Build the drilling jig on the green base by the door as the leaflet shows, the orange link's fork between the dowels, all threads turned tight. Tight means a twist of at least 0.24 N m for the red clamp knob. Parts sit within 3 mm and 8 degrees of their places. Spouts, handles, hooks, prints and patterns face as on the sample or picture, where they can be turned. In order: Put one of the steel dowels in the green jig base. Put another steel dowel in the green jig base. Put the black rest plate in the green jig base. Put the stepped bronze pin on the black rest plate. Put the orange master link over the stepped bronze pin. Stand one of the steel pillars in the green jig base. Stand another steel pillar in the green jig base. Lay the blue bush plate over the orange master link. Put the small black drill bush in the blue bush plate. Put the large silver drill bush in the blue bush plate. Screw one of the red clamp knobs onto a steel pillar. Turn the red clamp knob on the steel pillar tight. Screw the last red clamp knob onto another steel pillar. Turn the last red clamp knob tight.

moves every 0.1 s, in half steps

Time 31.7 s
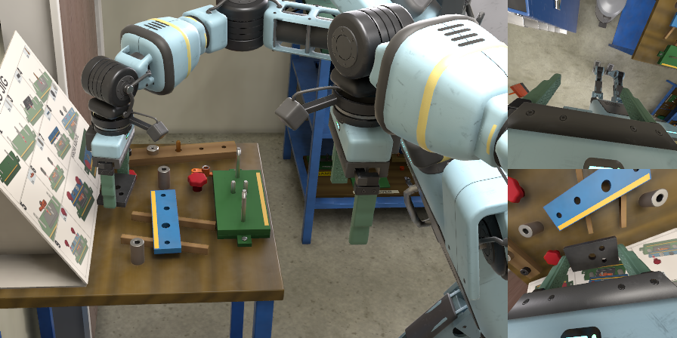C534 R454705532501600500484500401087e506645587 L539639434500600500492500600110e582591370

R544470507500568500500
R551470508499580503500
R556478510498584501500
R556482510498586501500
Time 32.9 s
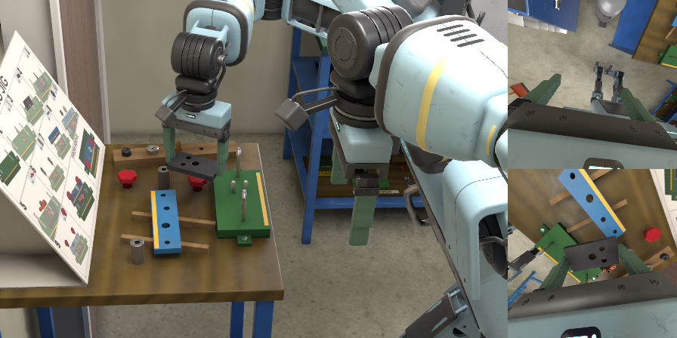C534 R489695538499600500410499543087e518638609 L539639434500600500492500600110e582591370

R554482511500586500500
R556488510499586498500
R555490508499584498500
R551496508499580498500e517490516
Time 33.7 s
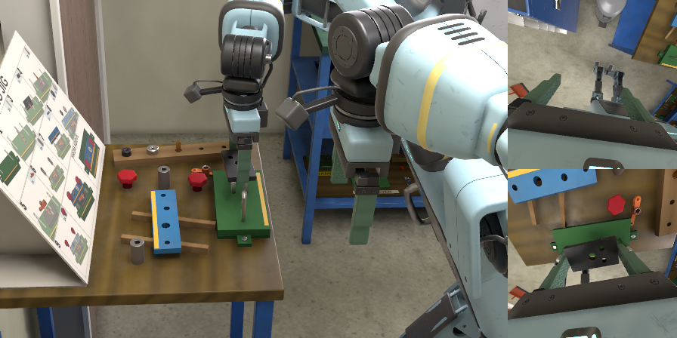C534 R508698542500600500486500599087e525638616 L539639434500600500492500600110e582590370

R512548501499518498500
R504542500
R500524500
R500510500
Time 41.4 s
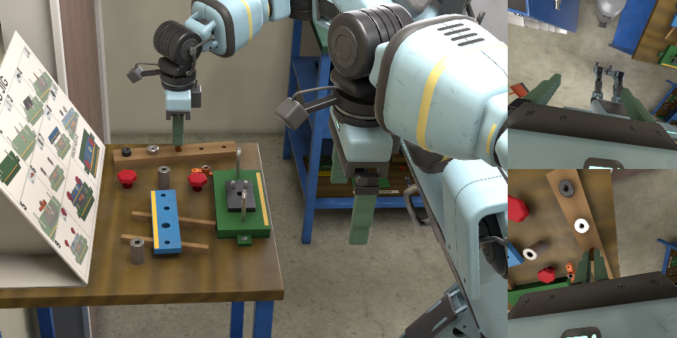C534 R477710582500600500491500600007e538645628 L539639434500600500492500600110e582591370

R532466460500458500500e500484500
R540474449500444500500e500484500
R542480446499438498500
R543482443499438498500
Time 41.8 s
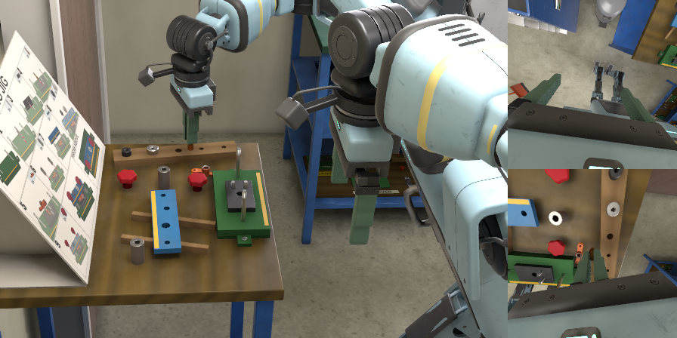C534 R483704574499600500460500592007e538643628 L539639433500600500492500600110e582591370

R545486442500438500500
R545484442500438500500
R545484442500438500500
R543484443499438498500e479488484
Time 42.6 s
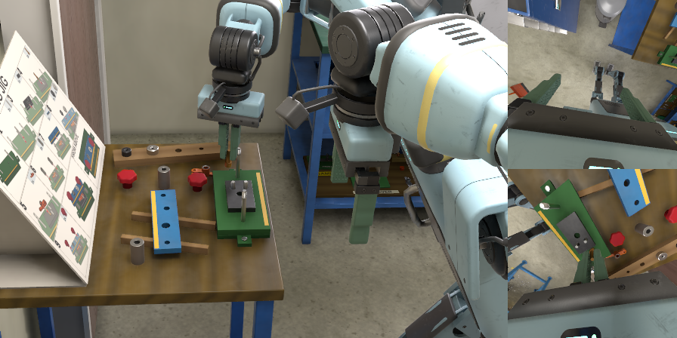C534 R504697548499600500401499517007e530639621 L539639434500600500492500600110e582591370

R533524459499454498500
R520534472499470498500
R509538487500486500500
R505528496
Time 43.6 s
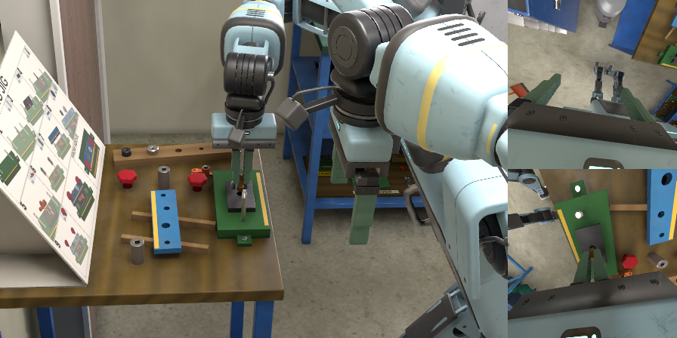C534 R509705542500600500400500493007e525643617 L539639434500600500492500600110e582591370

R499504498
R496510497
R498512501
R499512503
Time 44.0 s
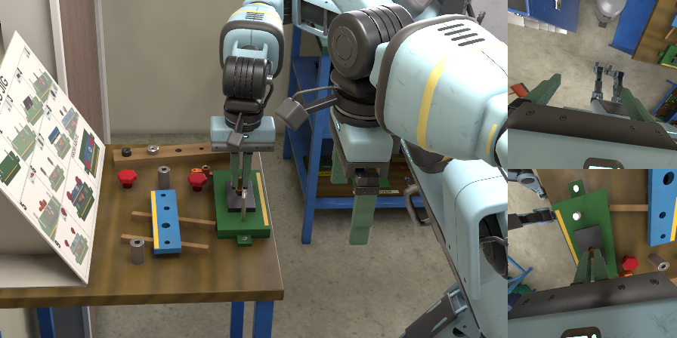C534 R508707542500600500400500493007e525644617 L539639433500600500492500600110e582591370

R501512502
R498514501
R498522501
R496530502
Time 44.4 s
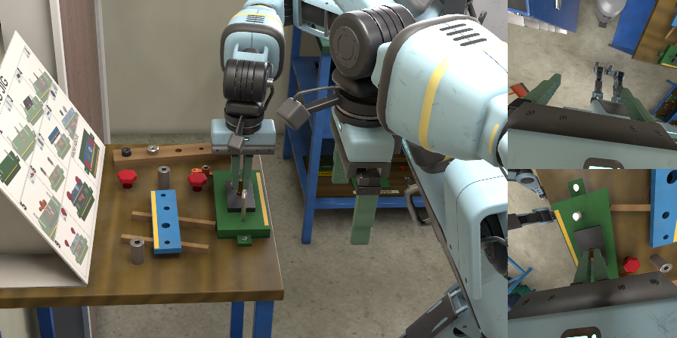C534 R508708542500600500400500493007e525645617 L540639433500600500492500600110e582591370

R496536502e496510497
R496540502
R496534502
hold
hold
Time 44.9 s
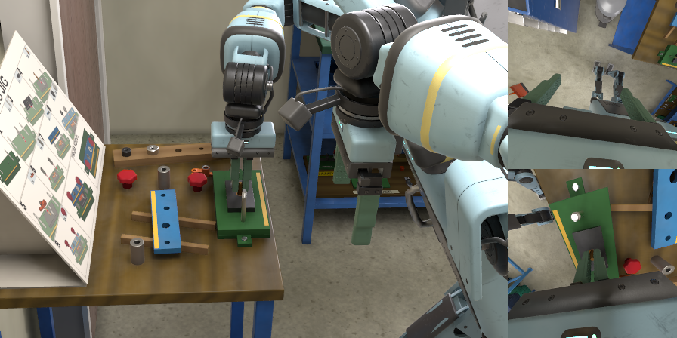C534 R508710542500600500400500493007e524645617 L540639433500600500492500600110e582591370

R499518503
R499504503
R501502502
R500502500500500500510
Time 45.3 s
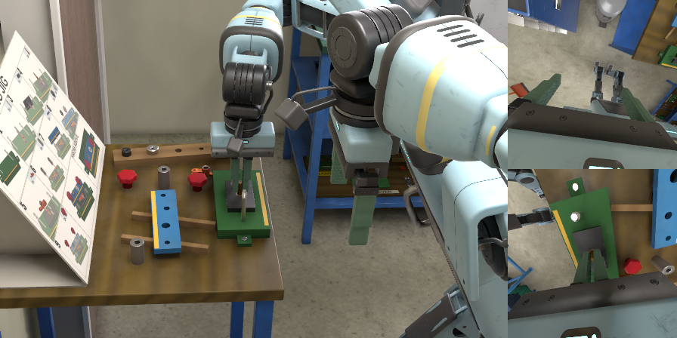C534 R508710542500600499400500493007e525645617 L539639433500600500492500600110e582591370

hold
hold
hold
R500496500
R500476500
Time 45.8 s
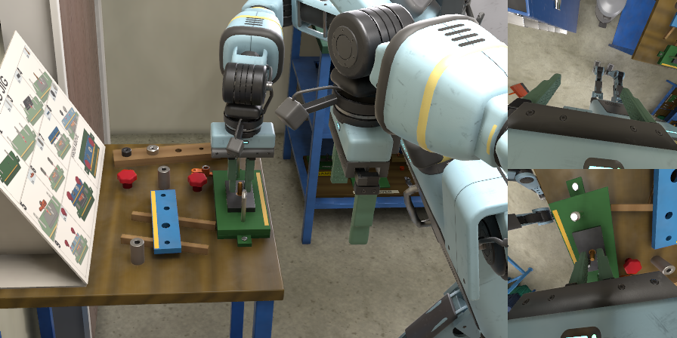C534 R508710542500600500400500493017e525645617 L539639434500600500492500600110e582591370

R499454503
R497432504500494500500
R496420506500488500514e510460506
R491434513500478500500
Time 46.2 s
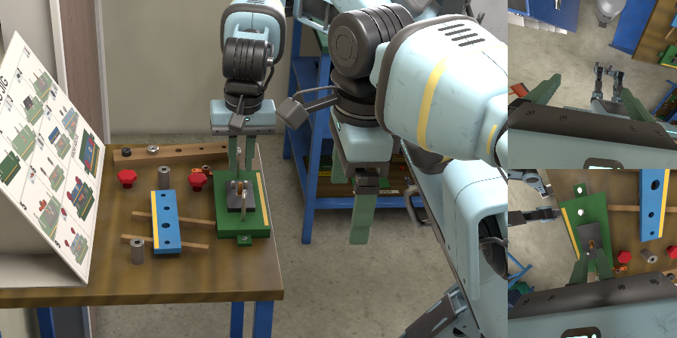C534 R508696543500600499401500488020e526639618 L539639434500600500492500600110e582591370

R486460520500464500500
R478486533502446499500
R471498541502432499500
R469512546500424500500
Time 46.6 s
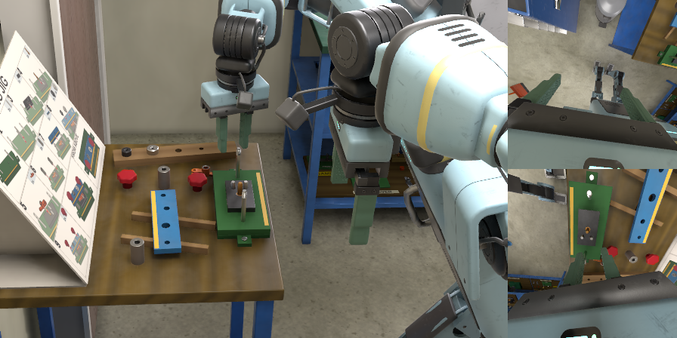C534 R504691548500600500409500459031e530638621 L539639434500600500492500600110e582591370

R468520549500420500500e526510521
R468524549500418500500
R468524549501416502500
R469528546501420502500
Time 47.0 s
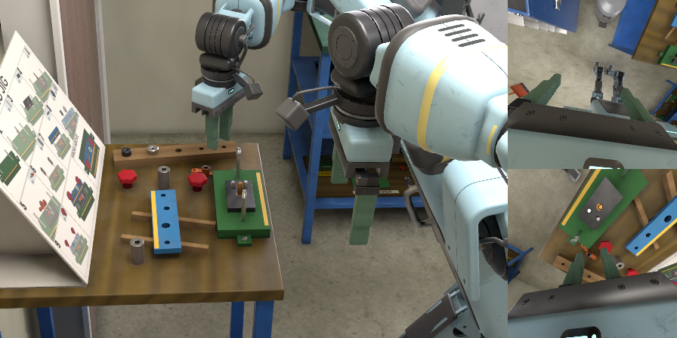C534 R497696559500600499453499411031e536641626 L539639433500600500492500600110e582591370

R472532543502428499500
R478538533502442499500
R485542523500458500500
R491544513500474500500
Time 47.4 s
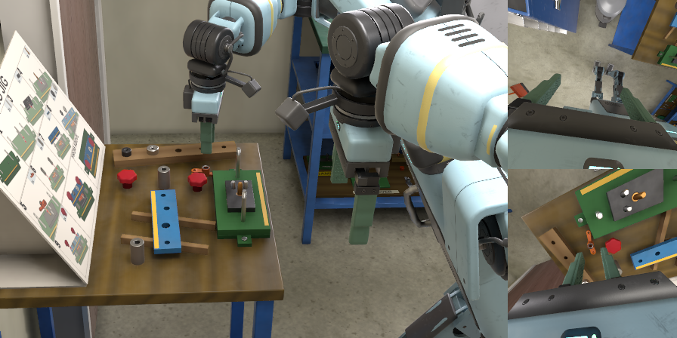C534 R492704567501600500495500400031e538644628 L539639434500600500492500600110e582591370

R495540507500486500500e500506500
R499526503
R500512500
hold
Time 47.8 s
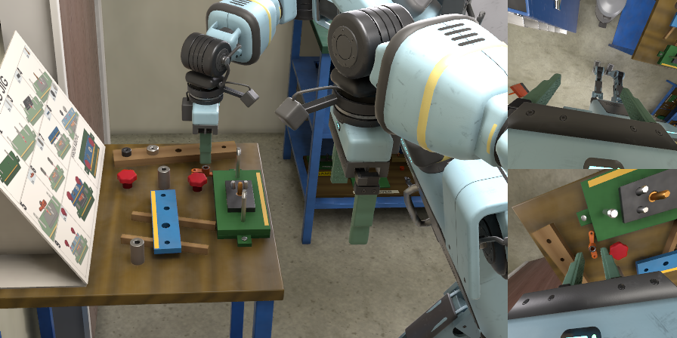C534 R491710568501600500501499400031e538646628 L539639434500600500492500600110e582591370

hold
hold
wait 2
R498516501501500502496
R498534501
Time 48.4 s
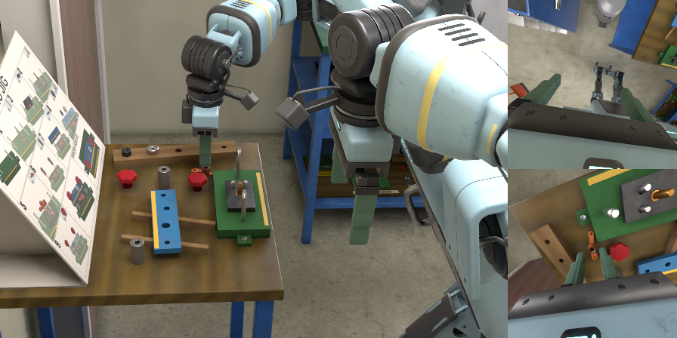C534 R491711568500600500501500400027e538646628 L539639434500600500492500600110e582591370

R500540500
R500534500
R500524500
R500512500
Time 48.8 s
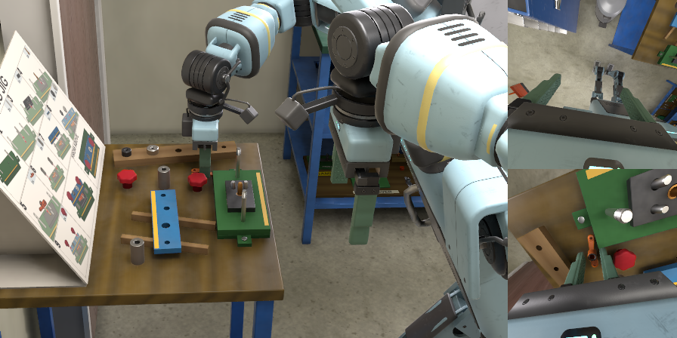C534 R491718568500600500501500400027e537649627 L539639434500600500492500600110e582591370

hold
R500502500
R500500500500500500473
R500500500
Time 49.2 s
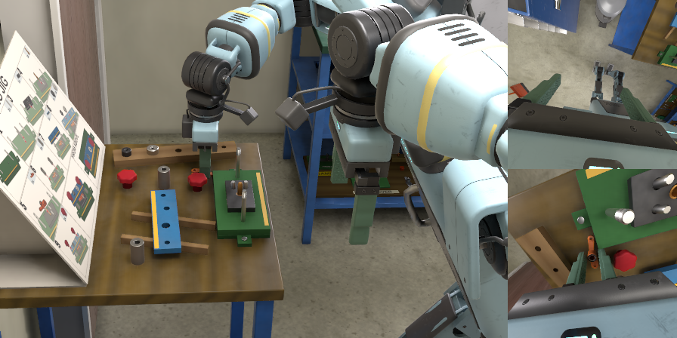C534 R491719568500600500501500400016e537649627 L539639434500600500492500600110e582591370

hold
hold
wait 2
R500476500
R500450500
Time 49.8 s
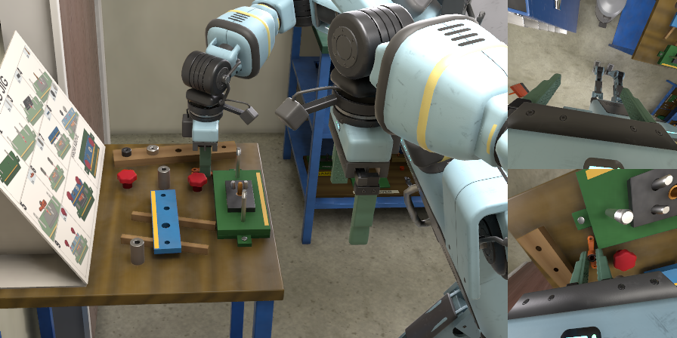C534 R491717568500600500501500400015e537648627 L539639434500600500492500600110e582591370

R500424500
R501410497500504500500
R505416491500514500500e500468500
R512434483500526500500e496474497
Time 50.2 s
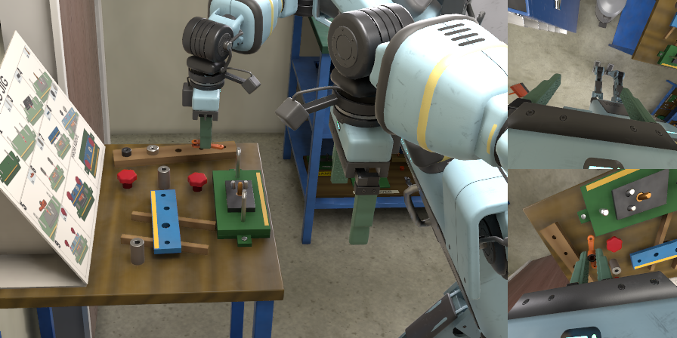C534 R491700567500600500497500400015e538643628 L539639434500600500492500600110e582591370

R517458476500540500500e493480495
R520476468499552498500
R525492461500564500500
R530502456500572500500
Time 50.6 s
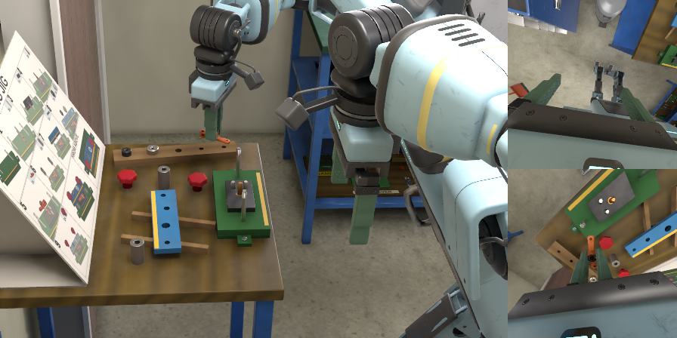C534 R496694560500600500461500408015e536640626 L539639434500600500492500600110e582591370

R531510454498576501500
R531514454498578501500e478498482
R532516455500578500500e474496479
R530514456499576498500e474494479
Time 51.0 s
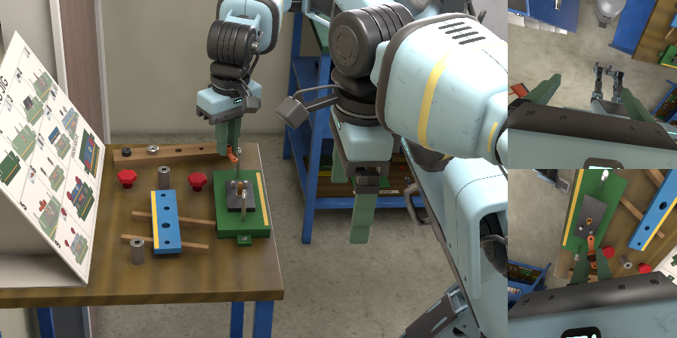C534 R502696552499600501422500437015e531639622 L539639434500600500492500600110e582590370

R528516457499574498500
R525516461500566500500
R520524472500546500500
R511526486498526501500
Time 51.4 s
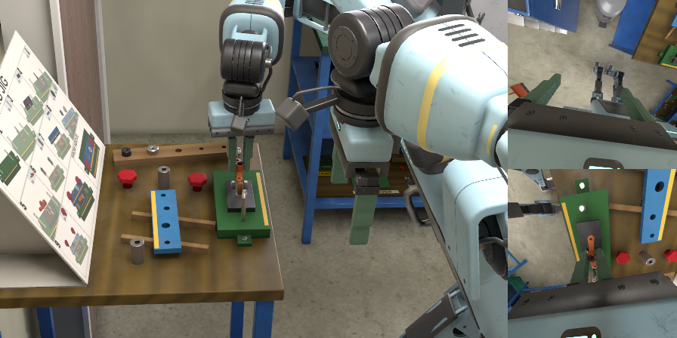C534 R507699543500600501402501483015e525640617 L539639433500600500492500600110e582591370

R504518494498512501500
R502510499
hold
hold
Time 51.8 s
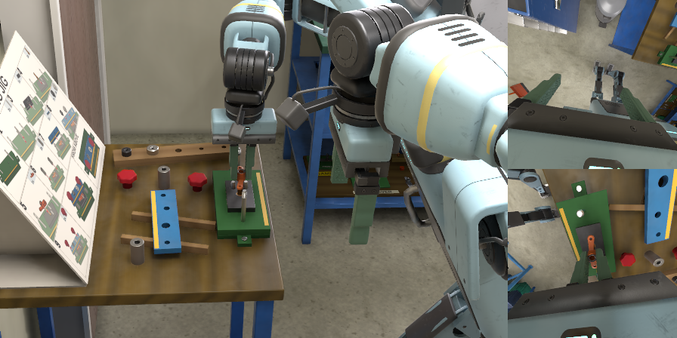C534 R508703542500600500400500491015e525642617 L539639434500600500492500600110e582591370

hold
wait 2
R498504501500502500500
R498506501
R500510500
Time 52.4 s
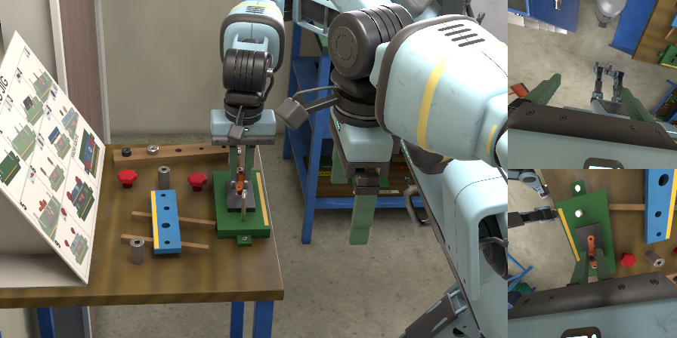C534 R508704542500600500400500492015e525642617 L539639434500600500492500600110e582591370

R500512500
R500512500
R500514500
R500522500
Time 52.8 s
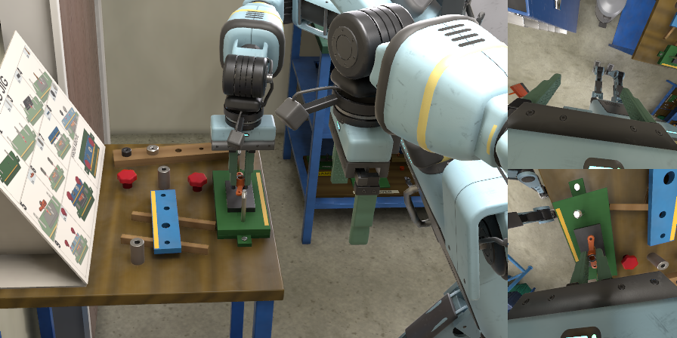C534 R508707542500600500400500492015e525644617 L539639434500600500492500600110e582591370

R500528500
R500524500
R500514500
R500506500
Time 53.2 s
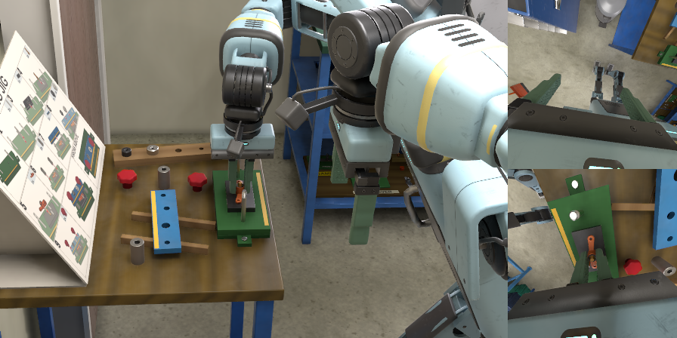C534 R508711542500600500400500492015e525646617 L539639434500600500492500600110e582591370

R500504500
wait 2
R500504500500500500510
R500504500500500500509
hold
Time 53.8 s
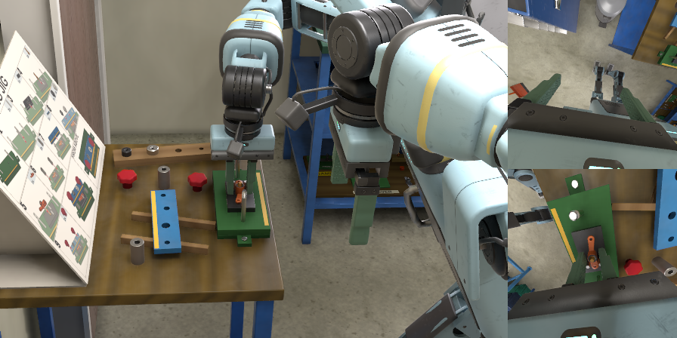C534 R508711542500600500400500492024e524646617 L539639434500600500492500600110e582591370

hold
R500488500
R500468500
R492452493500508500500e495472494
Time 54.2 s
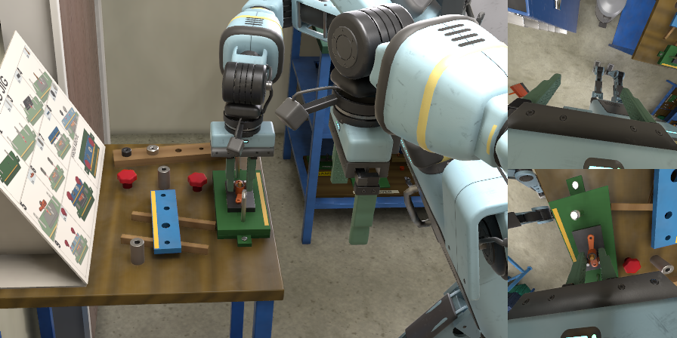C534 R508708542500600500400500492024e525645617 L539639434500600500492500600110e582591370

R480450481500524500500e483468479
R466462468500540500515
R456482455500552500500
R451496450500558500500
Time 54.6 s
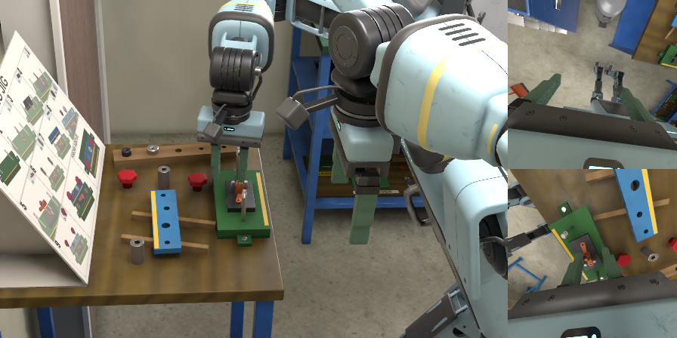C534 R502701536500600500402500518039e519640611 L539639434500600500492500600110e582591370

R449500451500560500500
R449500451500560500500
R449500451500560500500e467494447
R449498451499560503500e470490443
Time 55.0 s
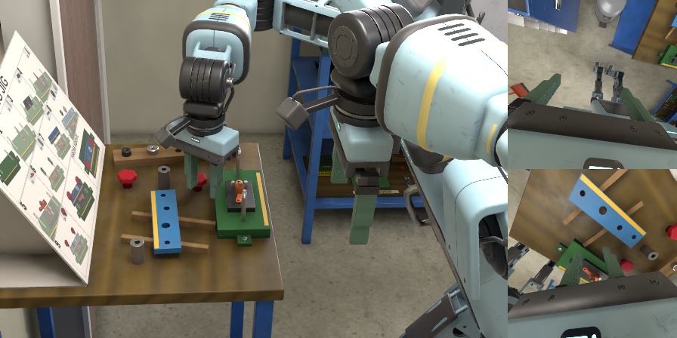C534 R492700527501600500416500554039e511640599 L539639434500600500492500600110e582591370

R448498452499560503500
R448498450498560501500
R449500451500560500500
R449498451501560502500
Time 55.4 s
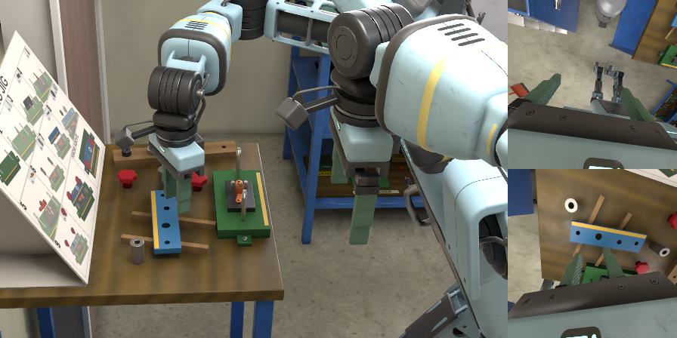C534 R481700516501600500448500585039e506640587 L539639434500600500492500600110e582591370

R449500451501560502500
R450500453498558501500
R452500452498558501500
R461508461500546500500
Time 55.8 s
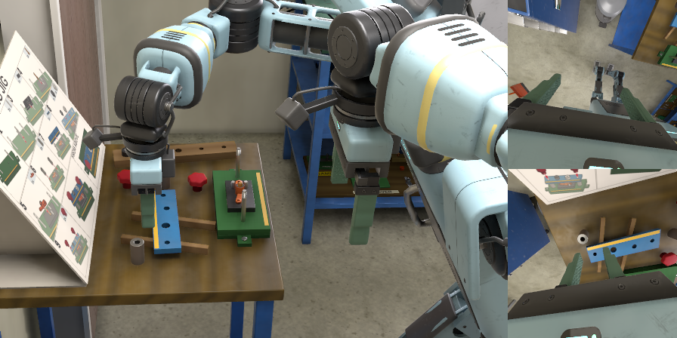C534 R469700504501600500495500600039e502641574 L539639434500600500492500600110e582591370

R474520475501530502500
R486522489501516502500
R496514497
hold
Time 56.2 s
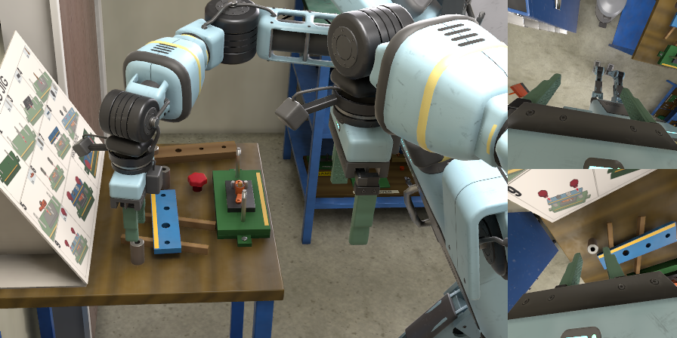C534 R465703501501600501510499599039e501643568 L539639434500600500492500600110e582591370

R500502500
hold
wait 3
R501512502
R501526502497498499500
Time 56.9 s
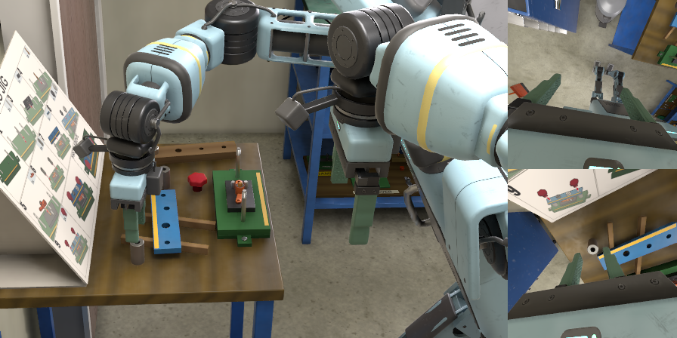C534 R465704501500600500510500600039e501643568 L539639434500600500492500600110e582591370

R501534502e500512504
R500534500
R502530499
R500526500
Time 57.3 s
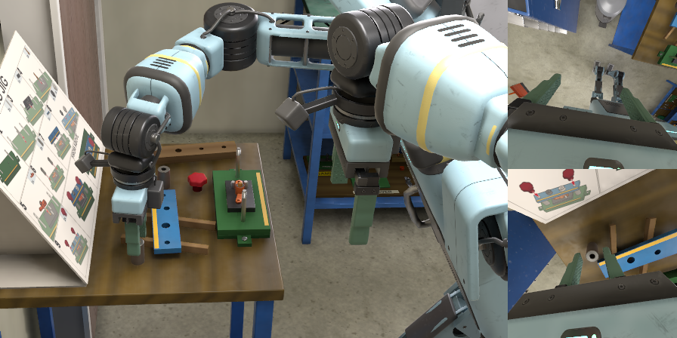C534 R466711501501600499509501600039e501646569 L539639434500600500492500600110e582591370

R500518500
R500510500
hold
R500502500
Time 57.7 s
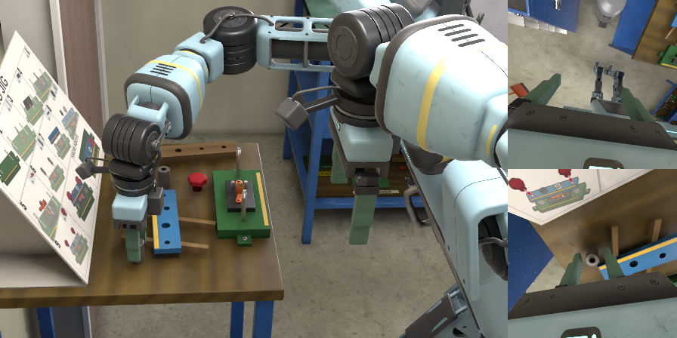C534 R465714501501600499509501600039e501648568 L539639434500600500492500600110e582591370

R500500500500500500461
hold
R500500500
hold
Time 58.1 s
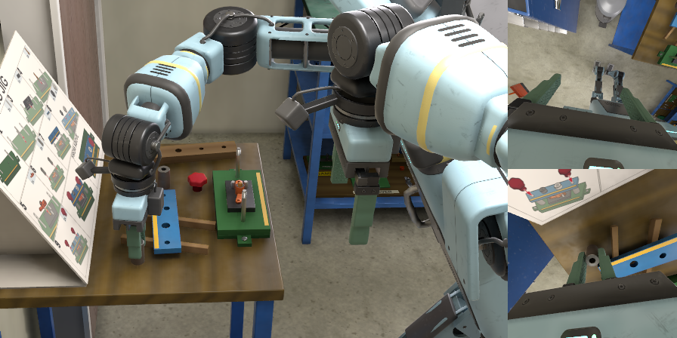C534 R465714501501600499509501600022e501648568 L539639434500600500492500600110e582591370

hold
hold
R503478501
R506454504
R521432512500502500500
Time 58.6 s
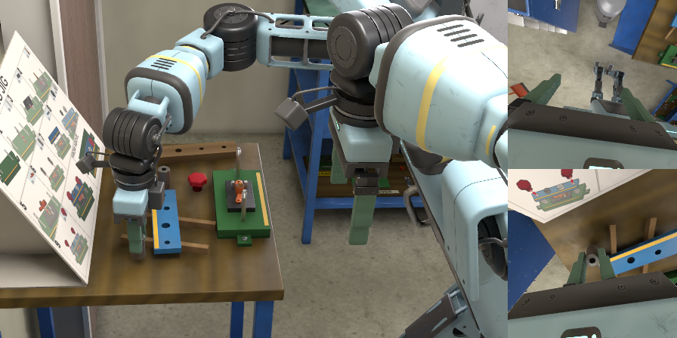C534 R466711501501600499509501600022e501645569 L539639434500600500492500600110e582591370

R542428522500506500500
R563438534500508500500
R578456542499508498500
R585466545499508498500
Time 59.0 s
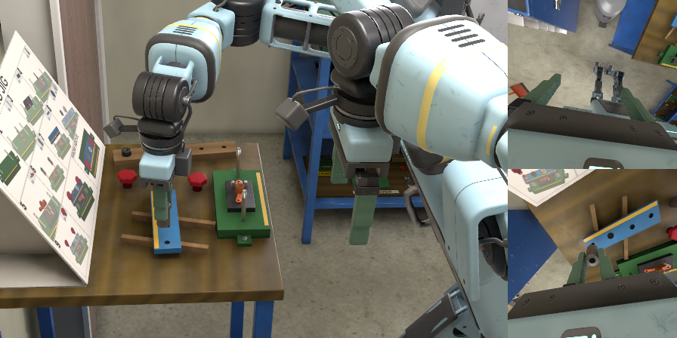C534 R478697508500600499514501599022e504638581 L539639434500600500492500600110e582591370

R585470545502510499500e524476562
R587472546502510499500e526476557
R586470544501510497500e528476557
R585472545501510497500
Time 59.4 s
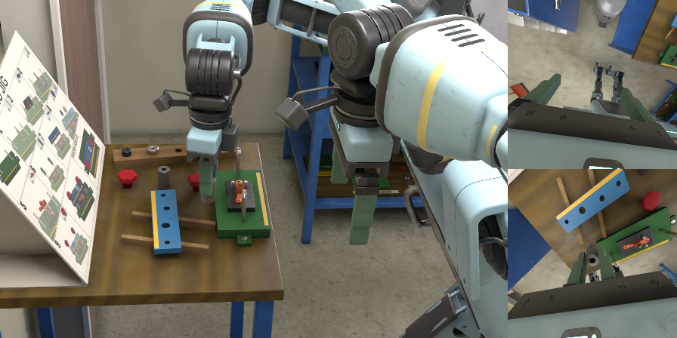C534 R497691518500600500521500598022e509633594 L539639433500600500492500600110e582591370

R579476543499510498500
R560494531
R536512518501504497500
R515516508
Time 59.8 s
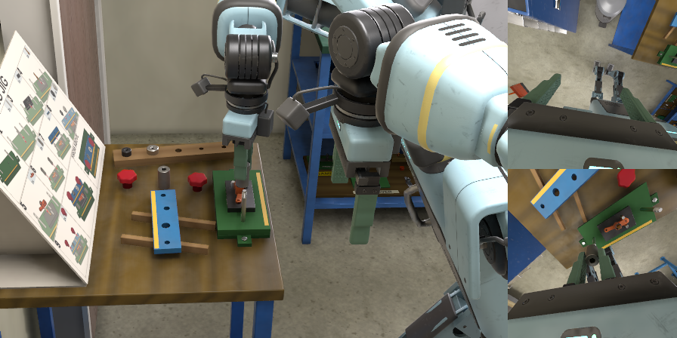C534 R509689525500600499525501597022e514633602 L539639434500600500492500600110e582591370

hold
R499502498
hold
hold
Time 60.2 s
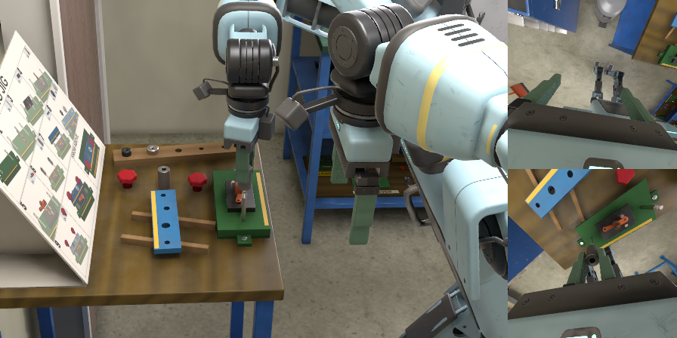C534 R510691525502600500526500597022e514633602 L539639434500600500492500600110e582591370

R500498500
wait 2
R500502500
R502506499
R502510499
R500510500
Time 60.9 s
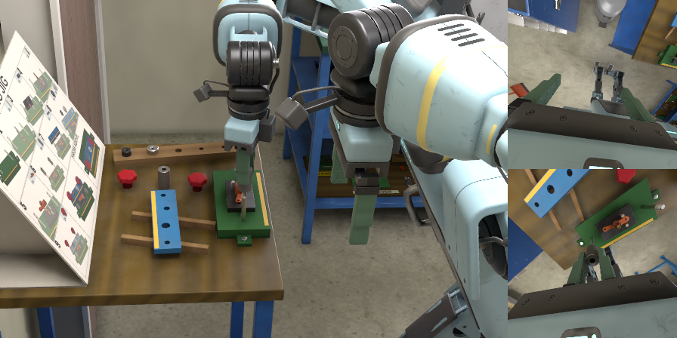C534 R510692525502600500526500597022e514634602 L539639434500600500492500600110e582591370

R500512500
R500514500
R500514500
R500512500
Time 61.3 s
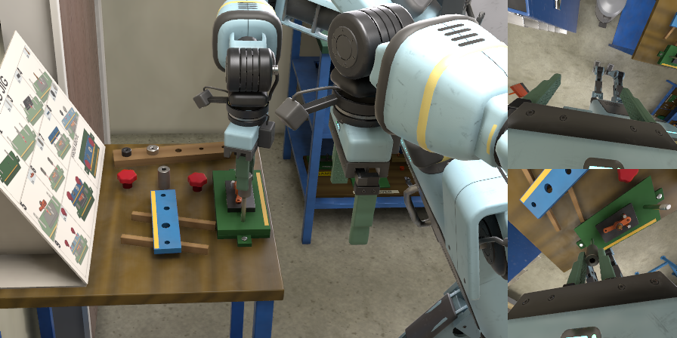C534 R510695525502600500526500597022e513636602 L539639434500600500492500600110e582591370

R500512500
R500512500
hold
hold
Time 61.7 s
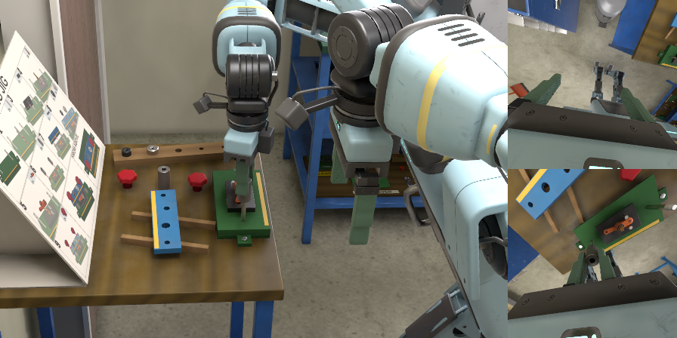C534 R510697525502600500526500597022e513637602 L539639434500600500492500600110e582591370

hold
R500516500
R500534500e498510501
R501542502
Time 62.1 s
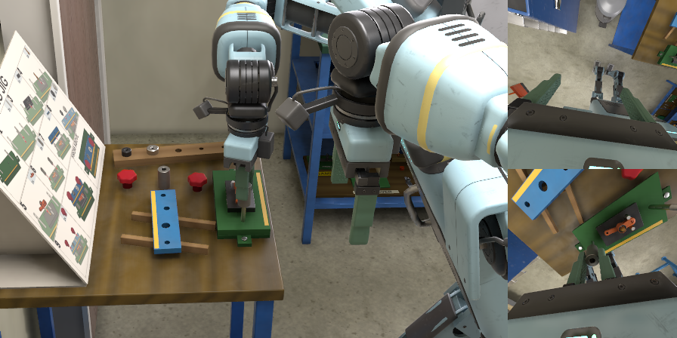C534 R510701525502600500526500597022e513638602 L539639434500600500492500600110e582591370

R500540500
R500532500
R500522500
R500516500
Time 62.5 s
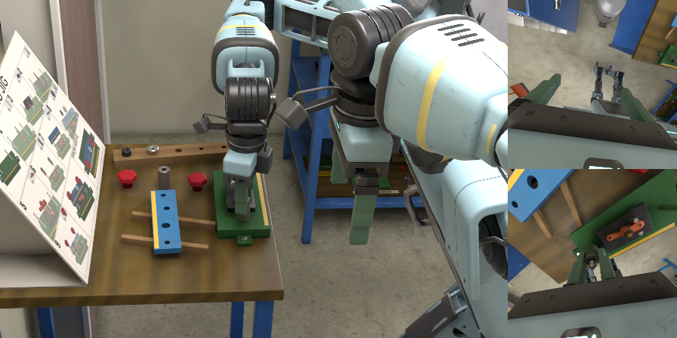C534 R510708525502600500526500597022e512642601 L539639434500600500492500600110e582591370

R500512500
hold
hold
hold
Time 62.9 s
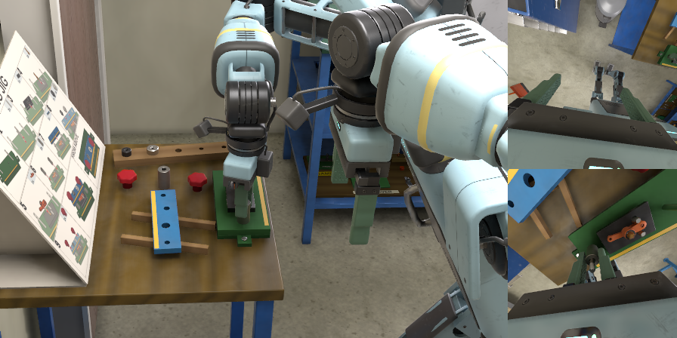C534 R510709525502600500526500597022e512643601 L539639434500600500492500600110e582591370

R500504500500500500510
R500504500500500500509
hold
hold
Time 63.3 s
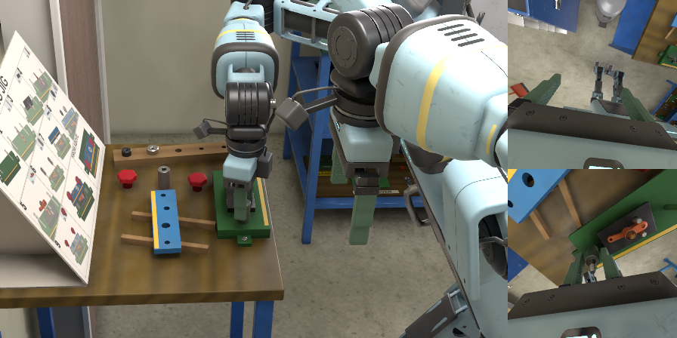C534 R510710525502600500526500597031e512643601 L539639434500600500492500600110e582591370

R500486500
R500466500
R494442505500502500500
R483424515500506500500
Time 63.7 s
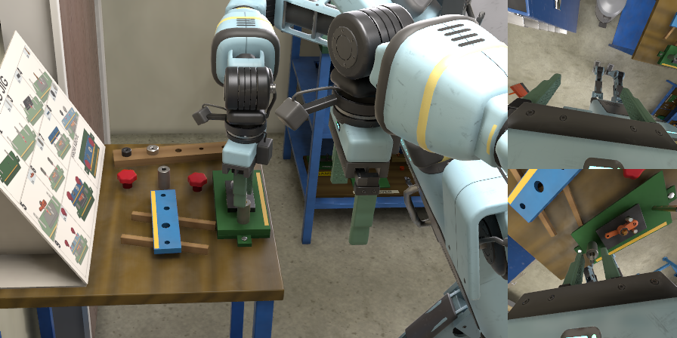C534 R509701526501600500527500596031e513640602 L539639433500600500492500600110e582591370

R462432532500514500500
R440464550500524500500e528484540
R425496561500530500508e529498541
R421512566501532502500e527504536
